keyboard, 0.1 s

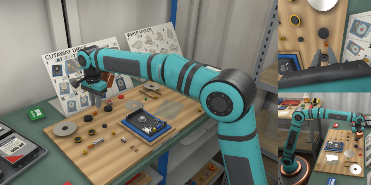R -187 574 870, 1 100 0, -83 1 55, 22. Base. Camera 647, 1 51 86, 100 -1 0

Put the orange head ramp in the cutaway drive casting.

> f3
